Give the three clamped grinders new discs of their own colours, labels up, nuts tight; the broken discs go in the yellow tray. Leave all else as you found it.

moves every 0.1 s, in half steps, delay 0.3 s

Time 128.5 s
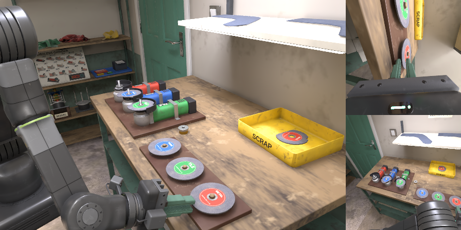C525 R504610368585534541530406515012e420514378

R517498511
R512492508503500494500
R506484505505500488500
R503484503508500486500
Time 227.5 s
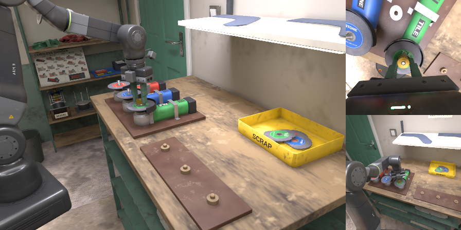C525 R464591482500600500582500442031e390490446

hold
hold
R499500499
R497496500
R497482500
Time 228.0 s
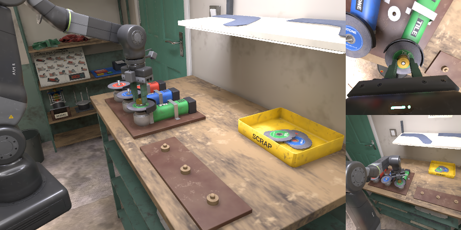C525 R464591482500600500581500441048e390490446

R499468501500498500500
R505464510500488500500
R512470522500472500500
R526482546500446500500
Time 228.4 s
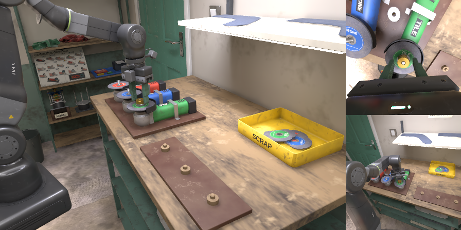C525 R464589482500600500580500440048e389489445

R536492567499424499500
R541500579499410499500
R543502583500406500500
R540510575500414500500
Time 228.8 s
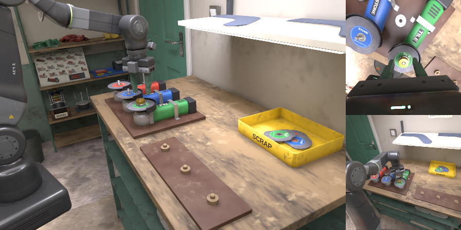C525 R468583489500600500594500466048e393491450

R533520561500430500500
R520528537500454500500
R508530518501478499500
R502518504
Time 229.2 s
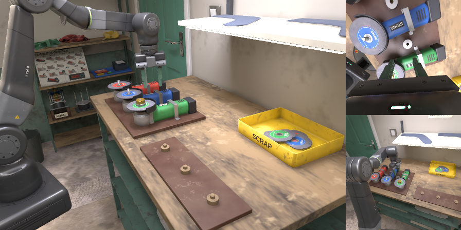C525 R477585506500600499596500529048e403498461

R499506499501498501500
hold
R499498499500500500500
R499502499
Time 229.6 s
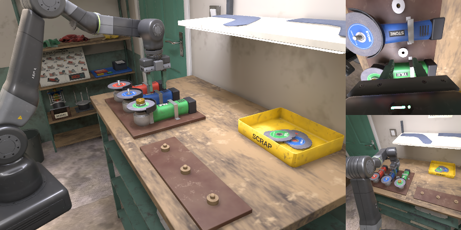C525 R479590510501600500590500544048e405500464

R499520499
R497542497
R499566499
R499580499
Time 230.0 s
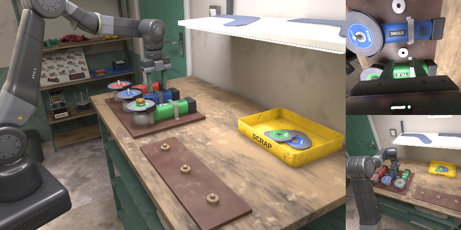C525 R479591510500600500590500544048e405500464

R499570499
R499544499
R499520499
hold
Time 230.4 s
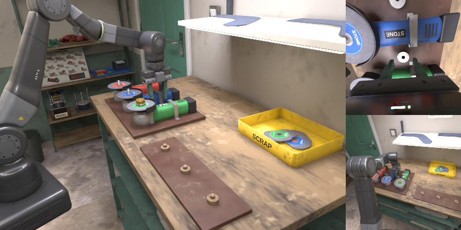C525 R479605510500600500590500544048e409503468

R499498499
R499498499500500500460
R499498499500500500460
R499498499500500500460
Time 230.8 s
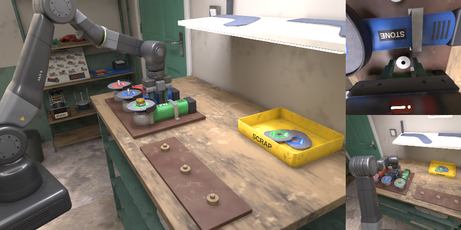C525 R479609510500600500590500544048e410504469

hold
R499498499501500499465
hold
hold
hold
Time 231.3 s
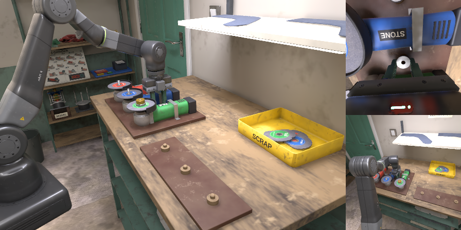C525 R479610510500600500590500544035e410504468

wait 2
R499478499
R499454499
R499420499
R497400500499498501500
